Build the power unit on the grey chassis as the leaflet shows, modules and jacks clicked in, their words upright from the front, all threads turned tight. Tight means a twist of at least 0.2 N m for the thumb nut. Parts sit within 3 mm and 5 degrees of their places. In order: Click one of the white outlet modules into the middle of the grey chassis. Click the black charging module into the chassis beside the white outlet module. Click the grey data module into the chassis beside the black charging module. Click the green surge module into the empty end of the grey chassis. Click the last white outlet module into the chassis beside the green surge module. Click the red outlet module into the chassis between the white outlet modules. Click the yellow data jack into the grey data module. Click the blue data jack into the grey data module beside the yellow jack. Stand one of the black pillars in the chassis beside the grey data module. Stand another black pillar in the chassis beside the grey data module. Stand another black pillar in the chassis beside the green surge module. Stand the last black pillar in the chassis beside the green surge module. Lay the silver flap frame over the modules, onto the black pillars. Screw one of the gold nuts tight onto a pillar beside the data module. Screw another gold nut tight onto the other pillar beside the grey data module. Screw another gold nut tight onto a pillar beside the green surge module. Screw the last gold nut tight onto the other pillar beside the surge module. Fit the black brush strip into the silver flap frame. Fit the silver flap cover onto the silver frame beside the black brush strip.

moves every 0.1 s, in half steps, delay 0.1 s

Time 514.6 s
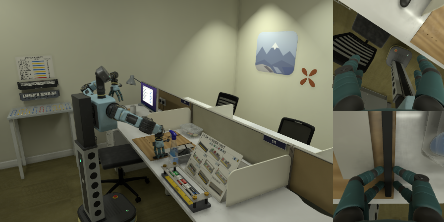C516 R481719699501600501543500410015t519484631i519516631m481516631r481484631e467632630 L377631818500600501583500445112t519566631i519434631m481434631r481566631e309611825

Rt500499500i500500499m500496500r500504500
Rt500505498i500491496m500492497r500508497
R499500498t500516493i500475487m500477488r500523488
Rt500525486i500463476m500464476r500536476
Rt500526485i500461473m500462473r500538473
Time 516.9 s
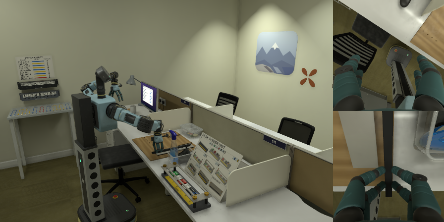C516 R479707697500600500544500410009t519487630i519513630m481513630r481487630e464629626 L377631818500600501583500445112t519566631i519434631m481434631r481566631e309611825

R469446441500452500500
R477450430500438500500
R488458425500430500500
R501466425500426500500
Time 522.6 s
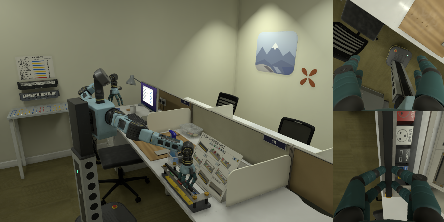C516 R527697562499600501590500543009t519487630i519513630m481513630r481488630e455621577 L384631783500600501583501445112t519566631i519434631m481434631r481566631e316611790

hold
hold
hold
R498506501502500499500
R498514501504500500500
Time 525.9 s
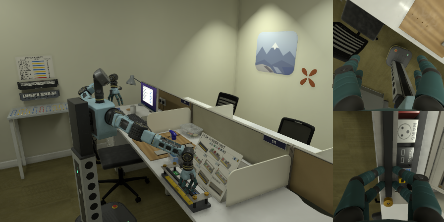C516 R528704561500600502590499543015t519485630i519516631m481515631r481485630e458622579 L383631783500600501583500445112t519566631i519434631m481434631r481566631e316611790

Rt500501500
Rt500501500
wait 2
R498494501r500498501
R498486501
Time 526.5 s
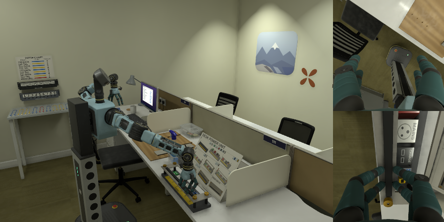C516 R528704561500600502590499543016t519485630i519516631m481516630r481485630e458622579 L384631783500600501583501445112t519566631i519434631m481434631r481566631e316611790

R497470499
R497456499t500499500i500501500m500501500
R497448499t500498500i500502500m500502500r500499500
R496448500t500497501r500498500
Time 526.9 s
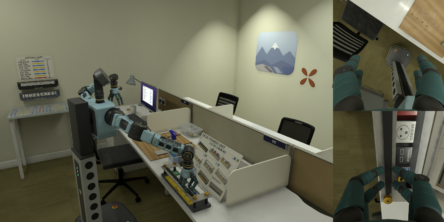C516 R528701561500600502590499543016t519485630i519517631m481516630r481483631e457622579 L384631783500600501583501445112t519566631i519434631m481434631r481566631e316611790

R496460501i500502500
hold
R498488501m500501501
Rt500499500
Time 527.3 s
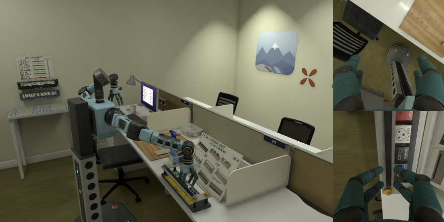C516 R527694561500600502590499543021t519482631i519519631m481518630r481481631e455620577 L384631783500600501583501445112t519566631i519434631m481434631r481566631e316611790

hold
hold
R501496504502516499500
R505496507503530501500
R507496508504544500500
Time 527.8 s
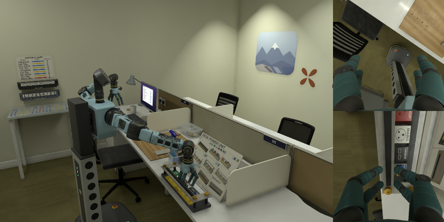C516 R528694561500600502591499542022t519481631i519519631m481519631r481481631e455620577 L384631783500600501583501445112t519566631i519434631m481434631r481566631e316611790

R510498509505548502500
R510498509507550502500
R511498511506550500500
R510496509506550500500
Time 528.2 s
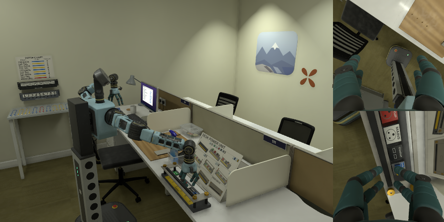C516 R529693563500600505598499519022t519481631i519519631m481519631r481481631e457621579 L384631783500600501583501445112t519566631i519434631m481434631r481566631e316611790

R510496509506552500500
R510496509506552500500
R508498510506550500500
R509498512506550498500
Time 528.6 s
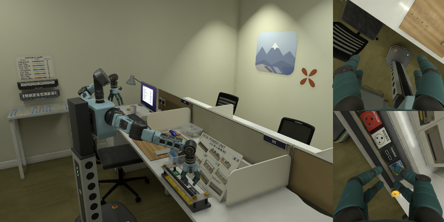C516 R531693564502600508600499491022t519481631i519519631m481519631r481481631e458621579 L384631783500600501583501445112t519566631i519434631m481434631r481566631e316611790

R509498512506550498500
R508498510506550498500
R510500509506550498500
R510500509507550495500
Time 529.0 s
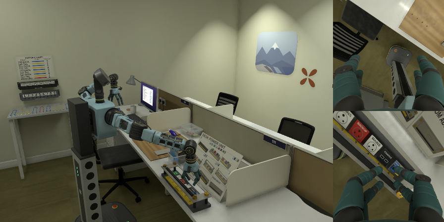C516 R533693566505599510594499465022t519481631i519519631m481519631r481481631e458621579 L384631783500600501583501445112t519566631i519434631m481434631r481566631e316611790

R508502510507550495500
R508504510505550496500
R505506509505550496500
R507508508505550496500
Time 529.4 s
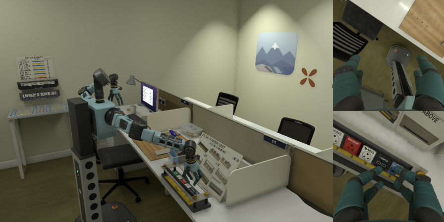C516 R535694567510599511581499441022t519481631i519519631m481519631r481481631e458621579 L384631783500600501583501445112t519566631i519434631m481434631r481566631e316611790

R505508507504550494500
R505510507504550494500
R504512505504550494500
R505526507502540495500
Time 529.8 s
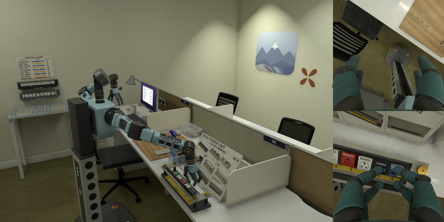C516 R537695568515598510562499422022t519481631i519519631m481519631r481481631e456620578 L384631783500600501583501445112t519566631i519434631m481434631r481566631e316611790

R507542506503528497500
R507548506
R506542504
R503528501
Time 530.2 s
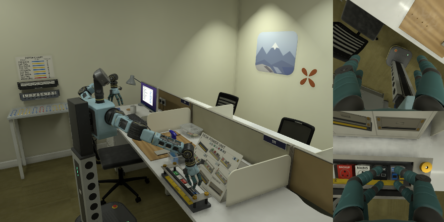C516 R538701569518598509547499412022t519481631i519519631m481519631r481481631e457621579 L384631783500600501583501445112t519566631i519434631m481434631r481566631e316611790

hold
R498504501
hold
hold
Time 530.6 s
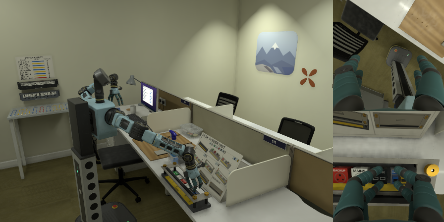C516 R539705569518598509546499411022t519481631i519519631m481519631r481481631e459622580 L384631783500600501583501445112t519566631i519434631m481434631r481566631e316611790

R498504501
R498510501
R498512501
R497512499
R497510499
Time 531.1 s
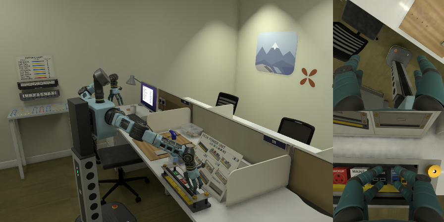C516 R539706570519598509546499411022t519481631i519519631m481519631r481481631e459622580 L384631783500600501583501445112t519566631i519434631m481434631r481566631e316611790

R498508501
R496508501
R498510501
hold
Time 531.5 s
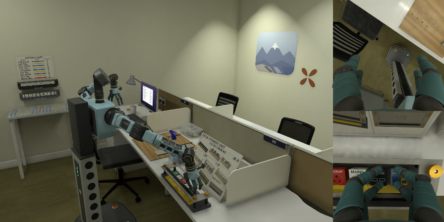C516 R539707569519598508546499411022t519481631i519519631m481519631r481481631e460623581 L383631783500600501583500445112t519566631i519434631m481434631r481566631e316611790

hold
R499506503
hold
hold
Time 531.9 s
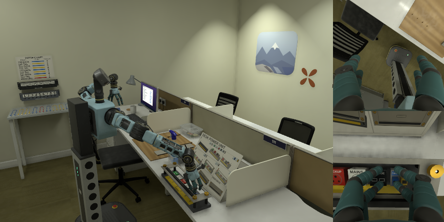C516 R538707569519598508546499411022t519481631i519519631m481518631r481481631e460623581 L383631783500600501583500445112t519566631i519434631m481434631r481566631e316611790

Rm500501500
Rm500501500
R498506501m500501501
R498508501
hold
R499510503
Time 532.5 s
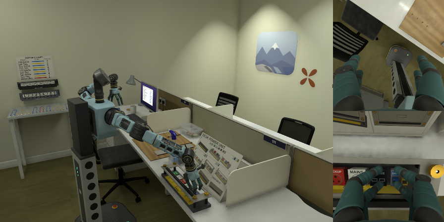C516 R538707569519598508546498411022t519481631i519519631m481519630r481481631e460623581 L383631783500600501583500445112t519566631i519434631m481434631r481566631e316611790

hold
Rm500501502
hold
hold
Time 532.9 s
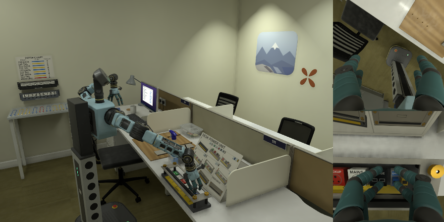C516 R538708569519598508546498411022t519481631i519519631m481519631r481481631e460623581 L383631783500600501583500445112t519566631i519434631m481434631r481566631e316611790

R500498500
R498484501
R497462499
R492438497
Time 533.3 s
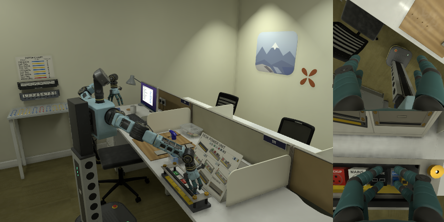C516 R539707569518598508546498411022t519481631i519519631m481520632r481481631e460623581 L384631783500600501583501445112t519566631i519434631m481434631r481566631e316611790

R485424495m500500499e465482475
R480424493m500499499e462486474
R480438493
R482454492
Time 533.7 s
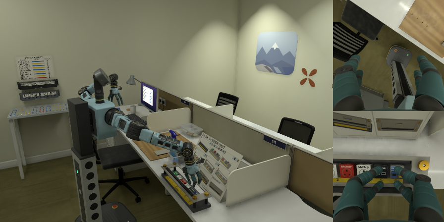C516 R537696569519598508546499411022t519481631i519519631m481519631r481481631e455620577 L383631783500600501583500445112t519566631i519434631m481434631r481566631e316611790

R487474494
hold
R495494498
R496496500
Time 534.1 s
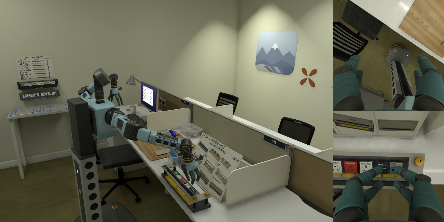C516 R535692568519598509546499411022t519481631i519519631m481519631r481481631e452619575 L384631783500600501583501445112t519566631i519434631m481434631r481566631e316611790

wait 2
B500501500
B500510500
B500525500
B499541501
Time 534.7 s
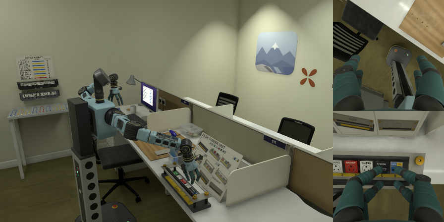C516 R535692568518598509546499411022t519481631i519519631m481519631r481481631e451619576 L383631783500600501583501445112t519566631i519434631m481434631r481566631e315611791

B499549501
B499548501
B500538501
B500521501
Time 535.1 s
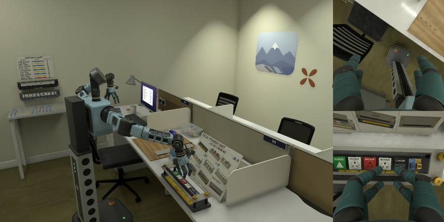C516 R523690584519598508546498411022t519481631i519519631m481519631r481481631e440619590 L371632799500600500584500445112t519566631i519434631m481434631r481566631e304611805

hold
hold
hold
hold
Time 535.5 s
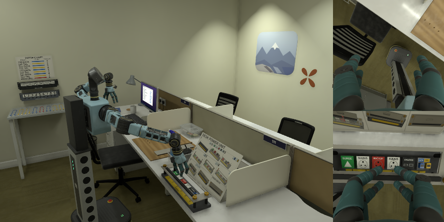C516 R521692588518598509546499411022t519481631i519519631m481519631r481481631e437619595 L369631802500600501584501445112t519566631i519434631m481434631r481566631e301610809

hold
hold
hold
hold
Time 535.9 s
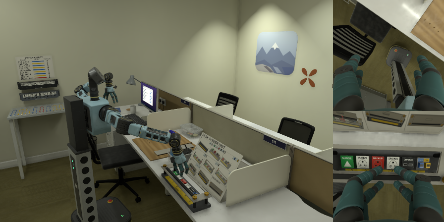C516 R520691588519598509546499411022t519481631i519519631m481519631r481481631e437619595 L368631803500600500584500445112t519566631i519434631m481434631r481566631e301611809

hold
hold
hold
R485498517t500499500i500501500m500501499r500499500
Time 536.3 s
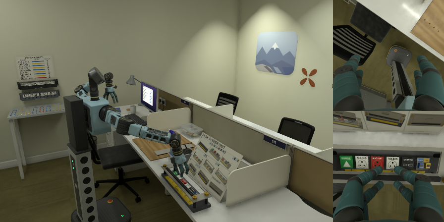C516 R521692588519598509546499411022t519481631i519519631m481519631r481481631e437619595 L369631802500600501584501445112t519566631i519434631m481434631r481566631e301611809

R472498532499500503500
R451498557m500501500
R434496579498502505500
R420496598498502505500
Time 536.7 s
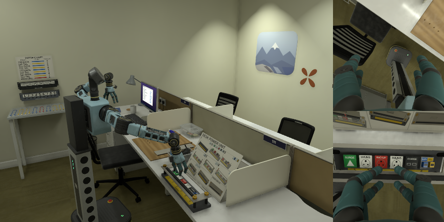C516 R518692591518598508546499411024t519480631i519520631m481520631r481481631e434617593 L369631802500600501584501445112t519566631i519434631m481434631r481566631e301611809

R412498609498502507500
R407498615498500507500
R406500618499500509500e464482490
R405500620499500509500
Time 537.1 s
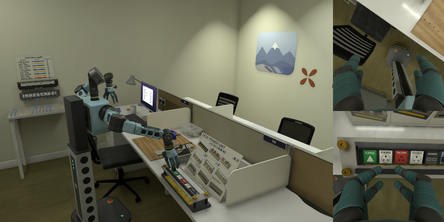C516 R506692607516599506546498411024t519480631i519520631m481520631r481480631e426613590 L368631802500600501584501445112t519566631i519434631m481434631r481566631e301611809

R408500622499502509500
R408500623497502510500
R413502624
R416504627497500510500
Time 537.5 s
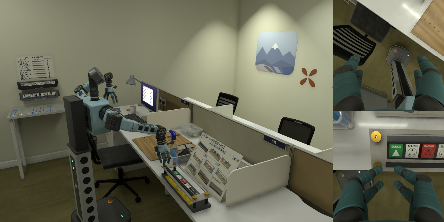C516 R492692626512599504545499411024t519480631i519520631m481520631r481480631e422610590 L368631802500600501584501445112t519566631i519434631m481434631r481566631e301611809

R421506627499500509500
R425508632499502509500e555526515
R429510633499502509500
R432510636498502507500
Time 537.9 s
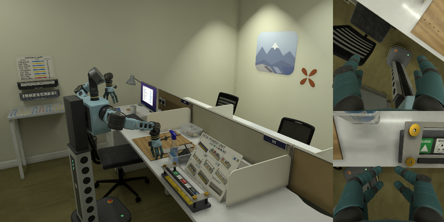C516 R479693646508600503545499411024t519480631i519520631m481520631r481480631e427611591 L368631802500600501584501445112t519566631i519434631m481434631r481566631e301611809

R436510634497500508500
R441512636497500508500
R449512640498500507500
R461512644500502506500
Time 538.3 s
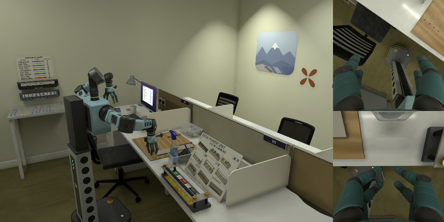C516 R470694667503600500544499410024t519480631i519520631m481520631r481480631e442618598 L368631802500600501584501445112t519566631i519434631m481434631r481566631e301611809

R473512646500502504500
R490514645
R507514645501500502500e578562635
R529514641e563548634
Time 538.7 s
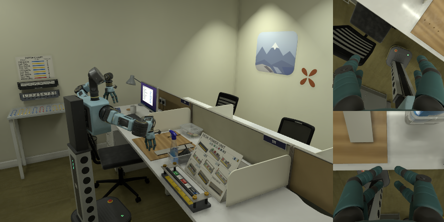C516 R465697689500600499543499410024t519480631i519520631m481520631r481480631e459630614 L368631802500600501584501445112t519566631i519434631m481434631r481566631e301611809

R548514636e549538633
R571514623e537526623
R590514611
R609512593
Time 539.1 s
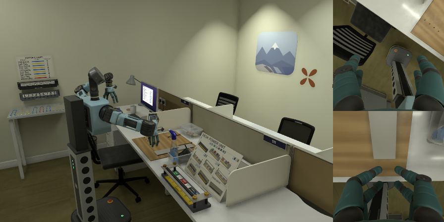C516 R472699710499600499543499410024t519480631i519520631m481520631r481480631e468637635 L368631803500600501584501445112t519566631i519434631m481434631r481566631e301611809

R623512579
R630512565
R631516554
R622518545
